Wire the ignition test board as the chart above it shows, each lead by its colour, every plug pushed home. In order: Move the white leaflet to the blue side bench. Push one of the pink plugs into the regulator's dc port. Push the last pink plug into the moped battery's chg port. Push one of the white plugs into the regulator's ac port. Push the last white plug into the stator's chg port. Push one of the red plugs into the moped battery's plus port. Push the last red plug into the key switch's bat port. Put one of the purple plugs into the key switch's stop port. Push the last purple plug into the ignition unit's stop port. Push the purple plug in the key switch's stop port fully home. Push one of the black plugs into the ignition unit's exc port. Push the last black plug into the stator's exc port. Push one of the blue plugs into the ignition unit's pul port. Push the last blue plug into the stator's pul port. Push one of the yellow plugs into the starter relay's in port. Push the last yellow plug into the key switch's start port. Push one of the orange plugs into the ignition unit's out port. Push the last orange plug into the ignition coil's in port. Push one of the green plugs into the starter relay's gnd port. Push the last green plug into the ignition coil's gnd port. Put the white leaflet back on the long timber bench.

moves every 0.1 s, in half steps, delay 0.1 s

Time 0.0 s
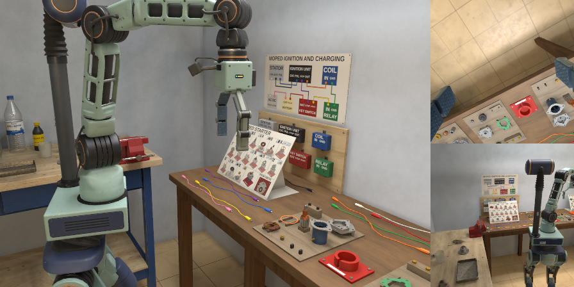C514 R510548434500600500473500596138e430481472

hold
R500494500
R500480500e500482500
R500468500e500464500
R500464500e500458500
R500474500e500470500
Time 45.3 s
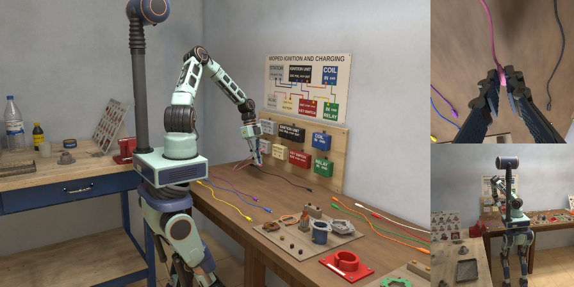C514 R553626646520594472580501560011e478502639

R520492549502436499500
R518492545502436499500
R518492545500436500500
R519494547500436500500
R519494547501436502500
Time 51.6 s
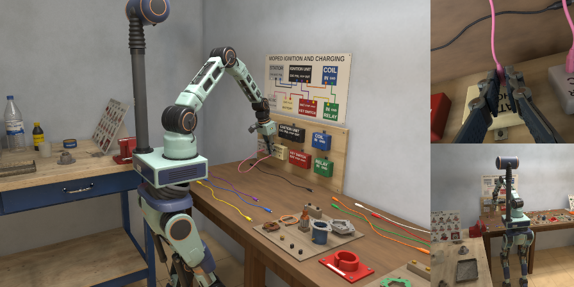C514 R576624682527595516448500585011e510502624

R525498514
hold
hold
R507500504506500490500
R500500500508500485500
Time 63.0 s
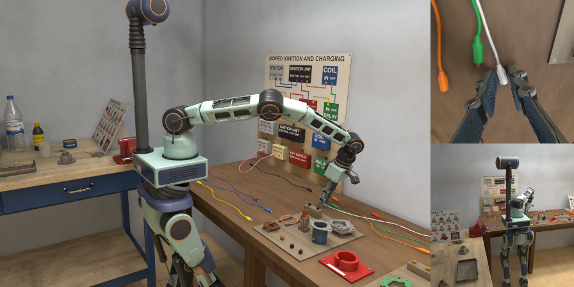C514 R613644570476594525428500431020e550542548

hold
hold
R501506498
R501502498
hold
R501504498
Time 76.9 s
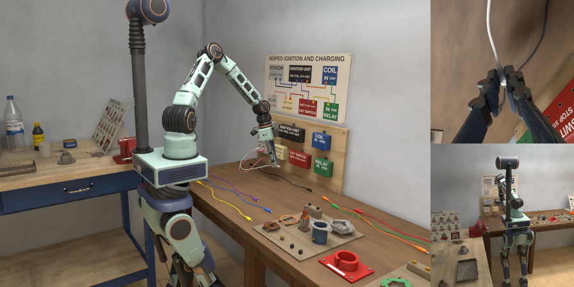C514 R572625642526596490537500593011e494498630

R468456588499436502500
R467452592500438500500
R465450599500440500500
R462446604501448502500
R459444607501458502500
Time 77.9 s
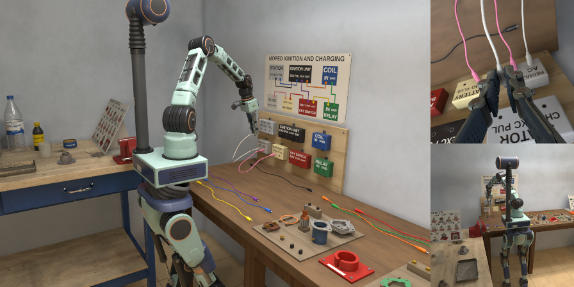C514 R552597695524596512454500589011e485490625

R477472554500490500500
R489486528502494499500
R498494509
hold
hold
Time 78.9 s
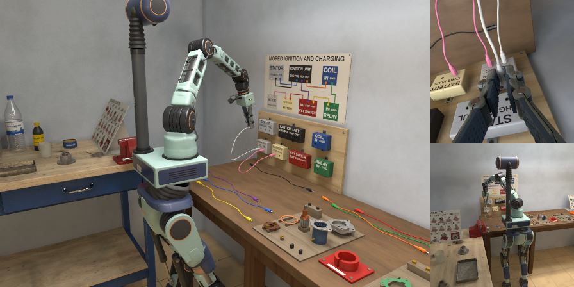C514 R548591705524596514448500586011e484493628

R527516507
R537518513
R533512514
R526506512
R517502510
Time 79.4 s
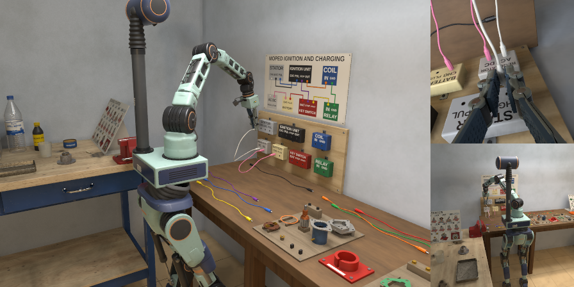C514 R555594707523596514448500586011e489497632

R512502507
R510500508
R510500506
R512500507
hold
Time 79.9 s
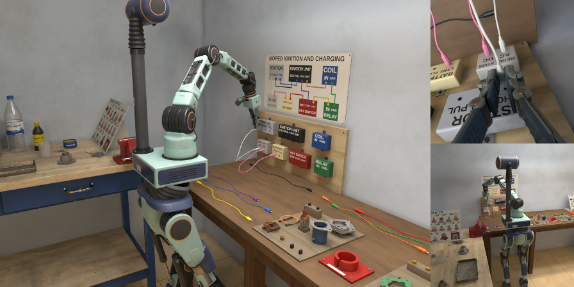C514 R558595709523596513448500586011e491500633

hold
R500500500
R490500494
R488498493
R490496494
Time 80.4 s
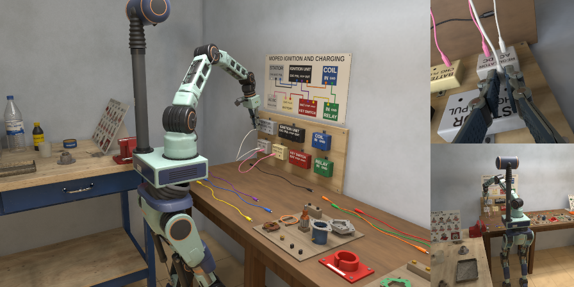C514 R557595708524596514448500586011e490499632

R497496497
hold
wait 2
R501500502
R505500505
R508500506
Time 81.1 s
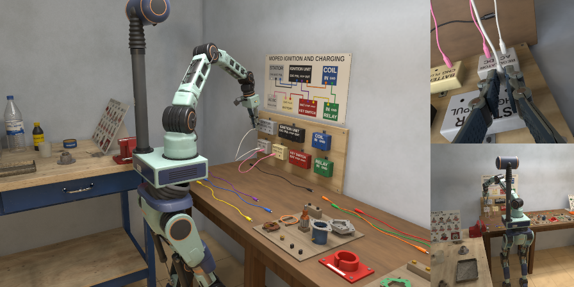C514 R556594708524596514448500586011e490498632

R510500506
R510500506
R510500506
hold
hold
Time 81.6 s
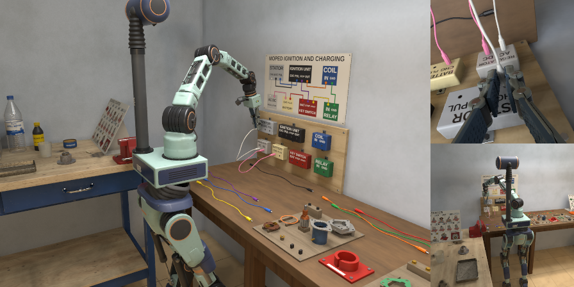C514 R558594709523596514448500586011e491500633

hold
R508500506
R513500511
R520500513
R521502515
R520502513
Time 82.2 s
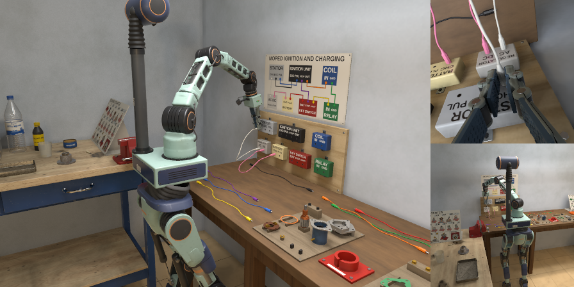C514 R559594709523597513448501586011e493501634

hold
R508500506
R501500502
R498500501e485494500
R496500499
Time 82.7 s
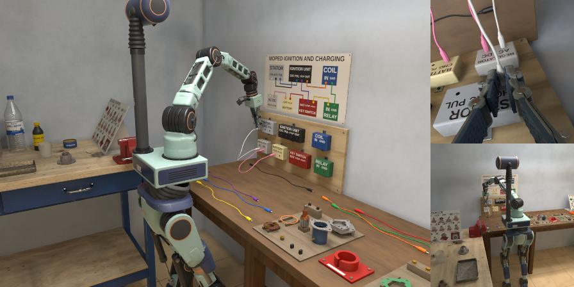C514 R560594710523596513448501586011e493501634

hold
hold
R496500499500500500510
hold
hold
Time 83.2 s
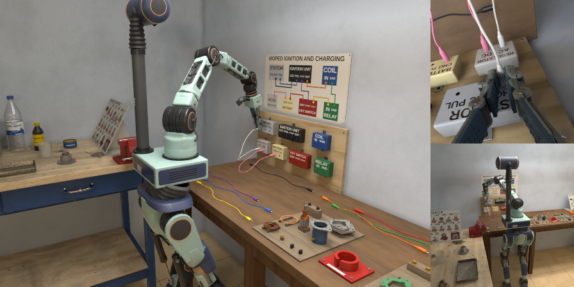C514 R560594710524596514448500586012e491501634

hold
R499496498
R493476489499498502500
R487456475499492502500
R500460440497476505500
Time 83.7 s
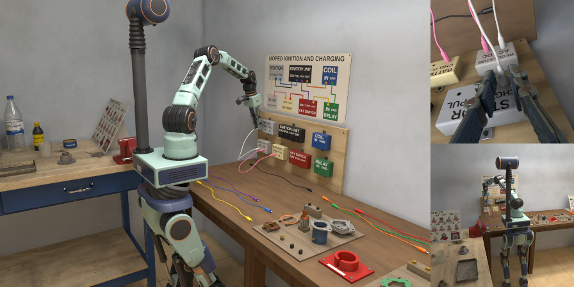C514 R559593710524596514448500585021e490499633

R520478405492458508500
R539504392489448511500
R545522392489444511500
R546532396488444509500
R548532394486444508500
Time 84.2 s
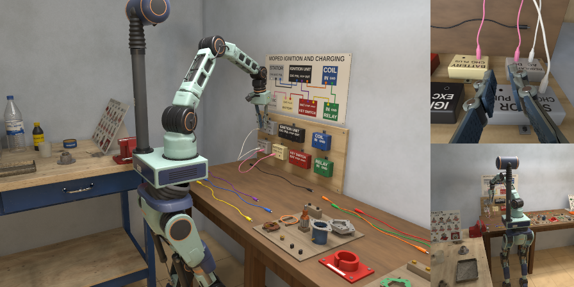C514 R564589686511598514420501560021e498490618

R548532394486444508500
R545530392485442506500
R544530395485444504500
R545530392484444500500
R545530392485444500500
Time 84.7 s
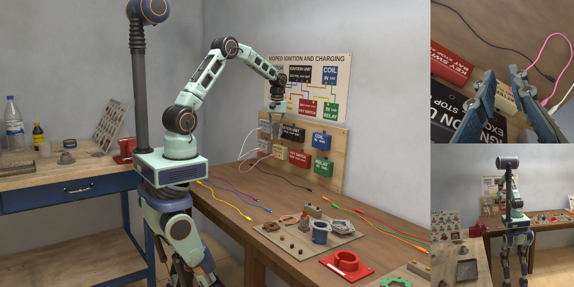C514 R577597657500600505401500511021e511492608

R545530392485446500500
R548530394487454497500
R554530396489460497500e525508477
R559530399491468496500
R566530401493476496500
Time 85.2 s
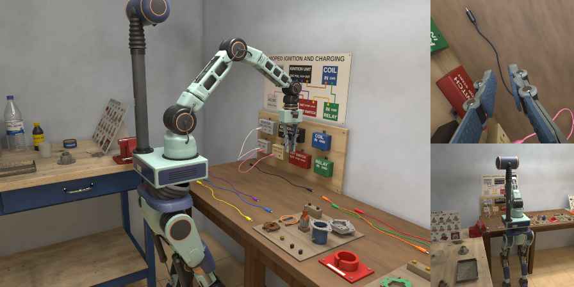C514 R590605628502600493406500465021e519494600

R569530402495482497500
R569530404497486497500
R571530404497486497500
R571528404495486497500
R571528404495486497500
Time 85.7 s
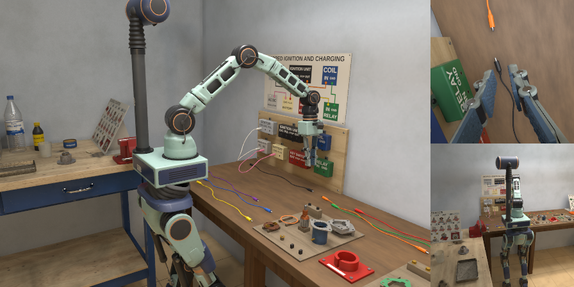C514 R609613602506599490414500449021e530501590

R571530404497486497500
R571530404497486497500
R570528406497486497500
R570528408497486497500
R564526414499488496500
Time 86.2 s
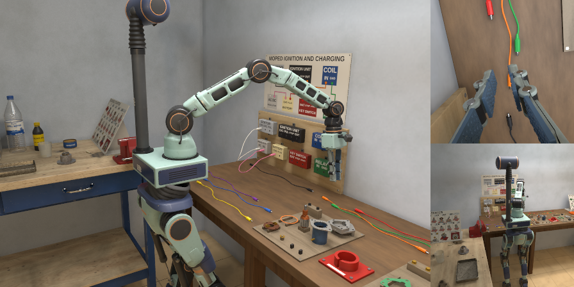C514 R628621576508599488422499438021e543515578

R552522432498490494500
R535514453497494497500
R518506476497496497500
hold
hold
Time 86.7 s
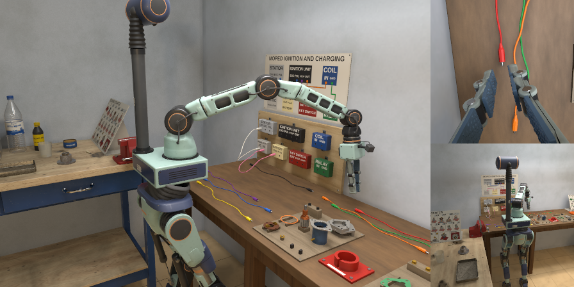C514 R640626560511599487426499432021e549528569

R501500502
R502504499500502500500
R505512495500506500500
R508526490500512500500
R512542484500516500500
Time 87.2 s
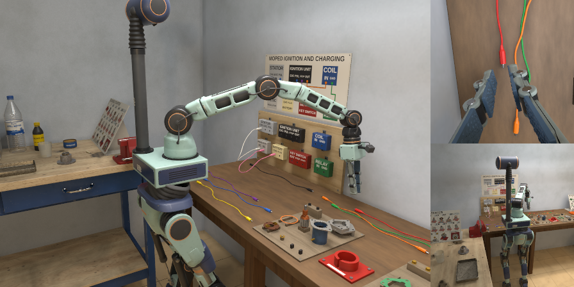C514 R640627559512598487426500433021e549529569

R514550482500518500500
R512552482500516500500
R509548487499512498500
R505538495
R502528499
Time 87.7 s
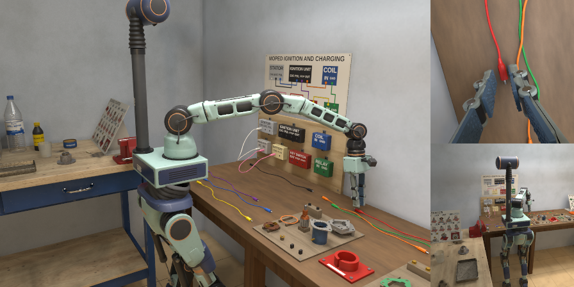C514 R643640555509598485417499445021e553543568

R500518500
R500514500
hold
R500502500
R500500500500500500479
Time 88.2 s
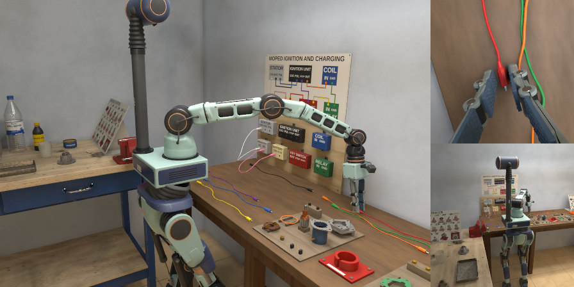C514 R643645555510598485416500445021e554546568

hold
hold
hold
hold
hold
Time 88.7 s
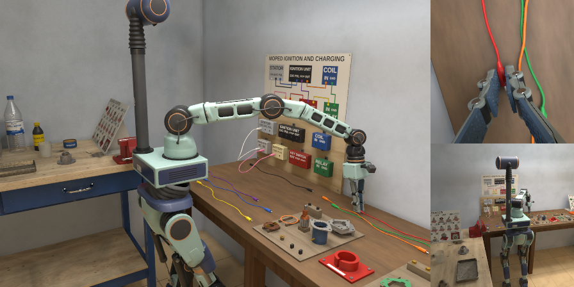C514 R643645555510598485416500445011e554546568

R487480506
R469462517
R441462533e473398524
R413482545501500502500e464394535
R400496550
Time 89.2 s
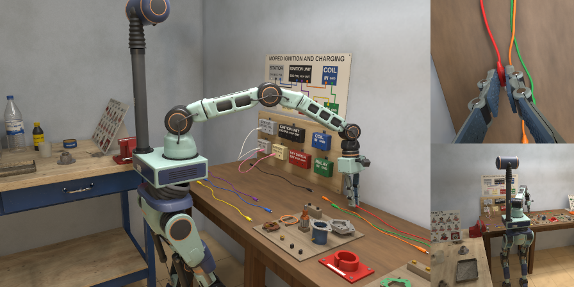C514 R637639558510598485417500445011e551532571

R400504550
R416506542
R438506530
R465514516
R487526506
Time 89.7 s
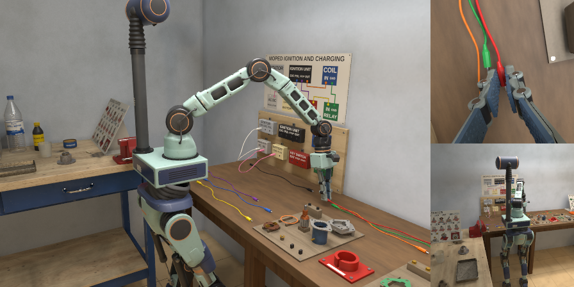C514 R614639570510598485417500445011e541512580

R498526501
R500520500502500499515
R500510500
R500504500500500500500
hold
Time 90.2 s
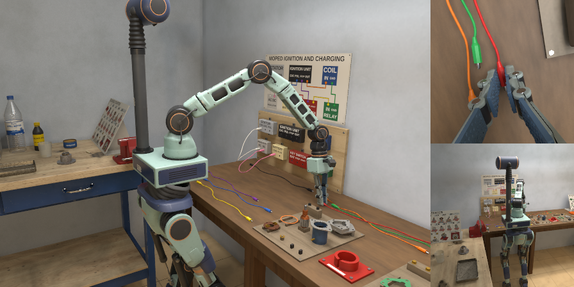C514 R612644571510598486416500445011e542515580

hold
hold
R500498500
R500482500505500503500
R501462498510500508500
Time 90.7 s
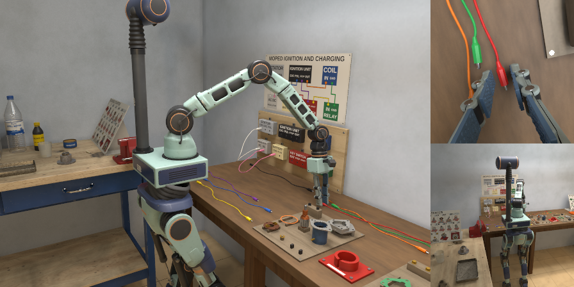C514 R612644571510598485416500445026e542515580

R502454493521500515500
R502458493533500522500
R504464493538502525500
R504470493540502524500
R503480497533500522500
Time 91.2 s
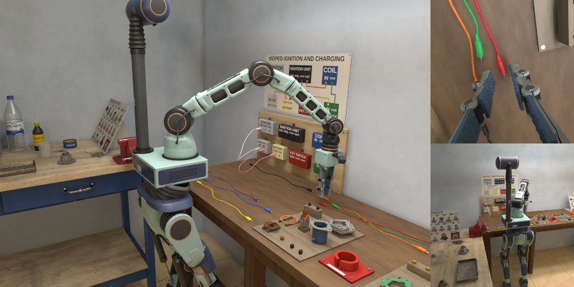C514 R613634570495600507416500445026e543516564

R503486497525500516500
R502494499515500508500
R499498498
hold
hold
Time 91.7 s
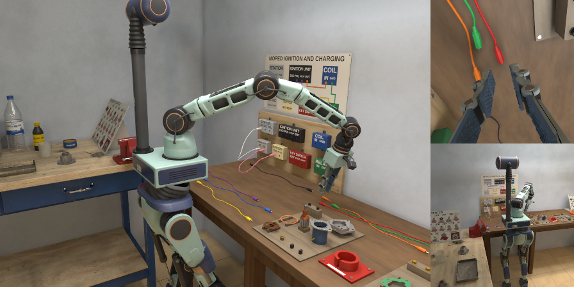C514 R613630569483595526416500445026e546525554

R501514502502496501495
R502530501503494503500
R502546499503494503500
R502554499502494501500
R499548498502496501500
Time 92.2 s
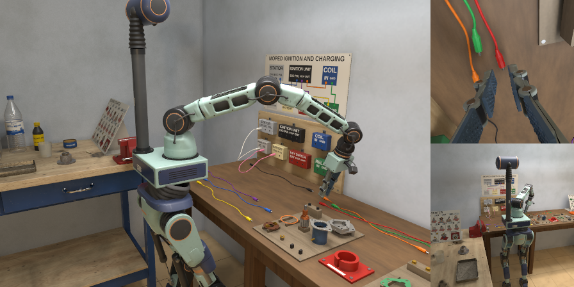C514 R614635569481594527418500442021e548531554

R500534500
R500524500
R500518500499498498500
R500510500
hold
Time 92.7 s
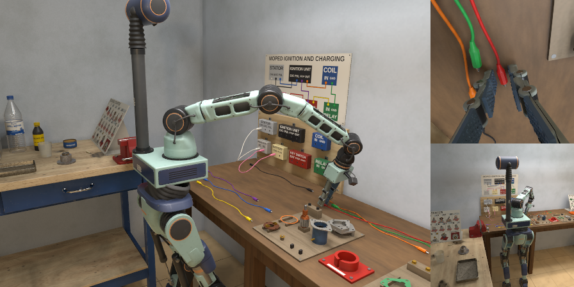C514 R614644569480594528420500440021e550538553

hold
hold
R500506500500500500490
R500506500500500500490
R500506500500500500490
R500506500501500502493
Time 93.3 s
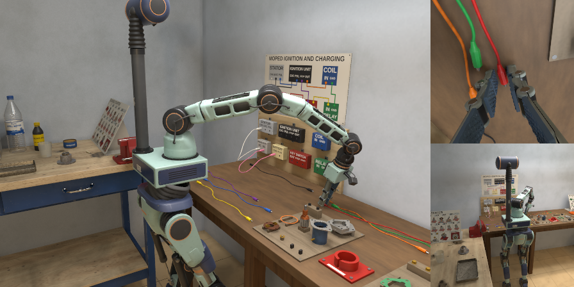C514 R614644569480594527420501440013e550538553

R500506500501500502494
R500506500500502500494
hold
hold
hold
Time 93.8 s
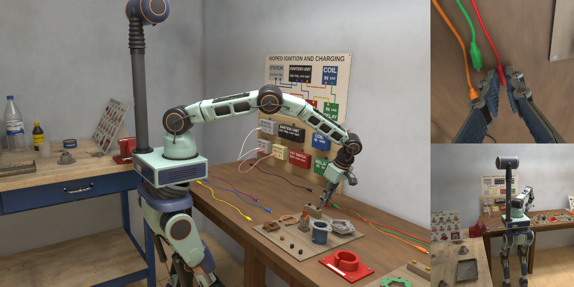C514 R614644569480594528419501441011e550538553

hold
R497476503
R494446514498506501500
R485424545500520500500
R476424579500534500500e468404536
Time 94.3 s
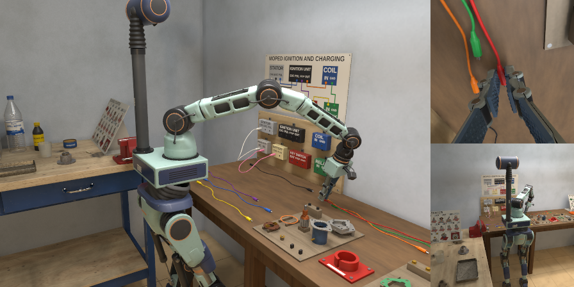C514 R613637571481594528417500444011e549533553

R470438602500544500500
R464450611501550502500
R463458614501552502500
R463462614500552500500
R463468614500552500500
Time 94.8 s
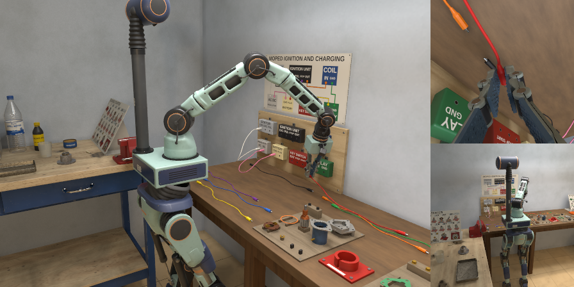C514 R605623597493594533402500480011e538508565

R459470615502554499500
R454478614502554499500
R450486613500554500500
R447498610501554502500
R443506609500554500500
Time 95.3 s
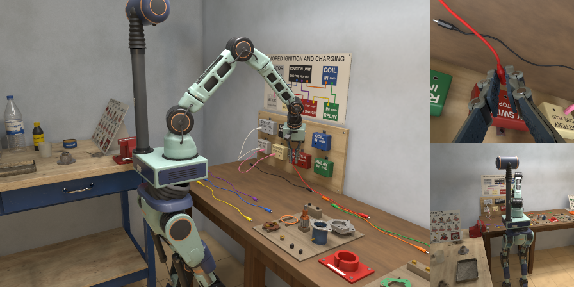C514 R592617631512594531406500535011e524493583

R440510606500554500500
R442510605500552500500
R444512600500550500500
R445514596500548500500
R455510579499538498500e424520595
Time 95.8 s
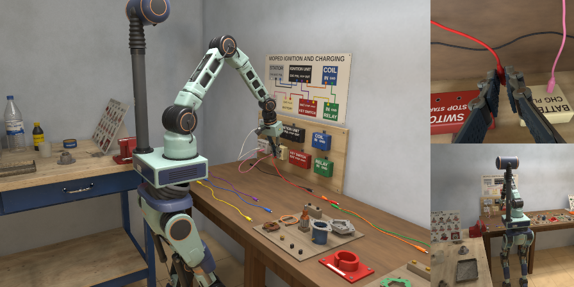C514 R576620658525594522434500575011e508491609

R466506559499528498500e439520573
R482502532502516499500e467512538
R492502510e489504513
hold
R500500500
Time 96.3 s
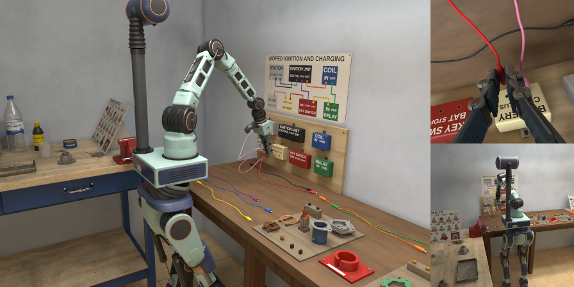C514 R570621669529594518448500586011e495494625

hold
hold
hold
R514506505
R525514508
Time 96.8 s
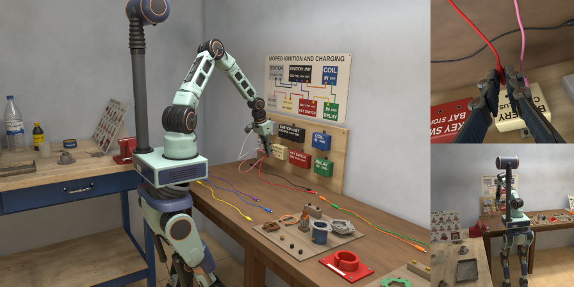C514 R570621669529594518448500586011e495494625

R532516512
R530510512
R524504512
R517502510
R512500507
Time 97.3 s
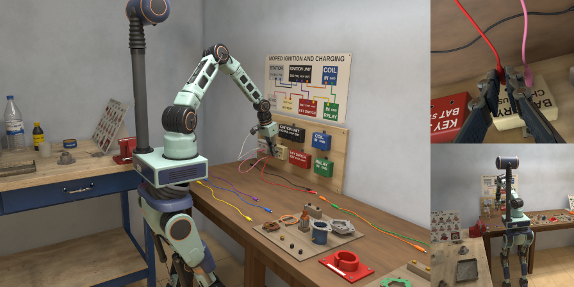C514 R578624672529594518448500586011e500499628

R510500506
R510500508
R510500508
R508500506
hold
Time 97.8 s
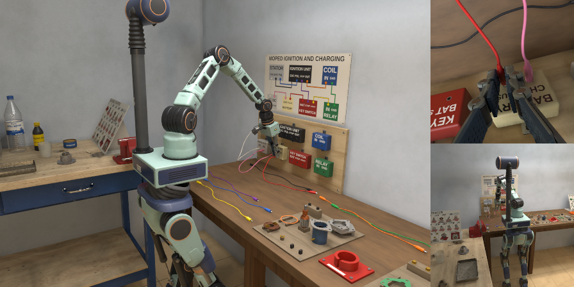C514 R580624673528594517448500586011e502501629

hold
R510500508
R513500509
R518500512
R520500513
R520500513
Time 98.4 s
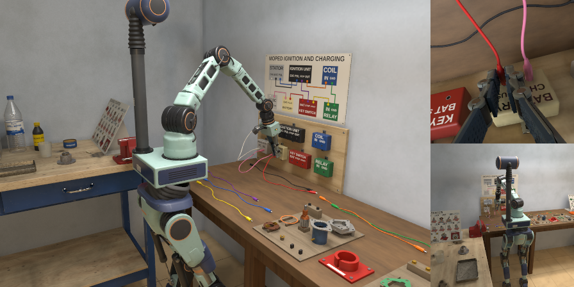C514 R580624673528595517448500586011e503502629

R513500509
R505500505
R501500502
R498500501
R496500499
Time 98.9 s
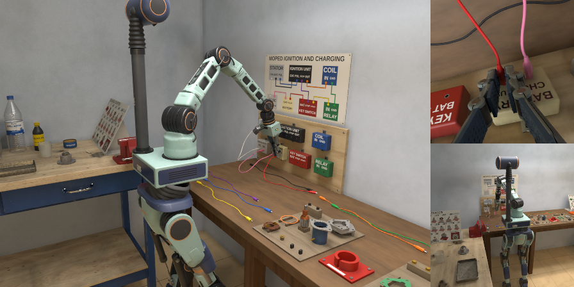C514 R581624674528594517448500586011e503502629

hold
hold
R496498499498500501510
hold
R498500499500500500500
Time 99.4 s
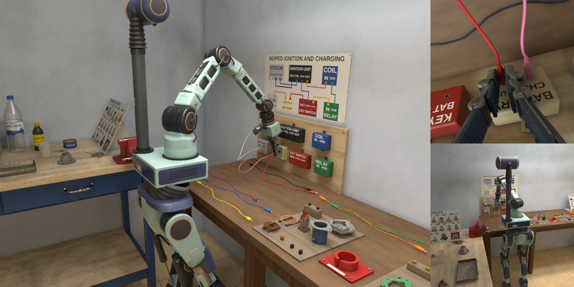C514 R581624674529594517448500586013e502501629

hold
R496488495
R487464489
R489446468500506500500
R503442437500514500500
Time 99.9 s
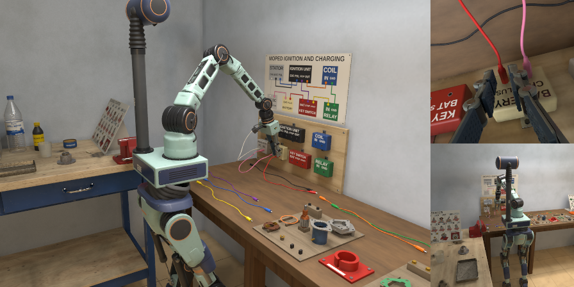C514 R579620673529594517448500586021e500499627

R524456413500522500500
R541480400500532500500
R551506399498538501500
R553520398498544501500
R553526396500548500500
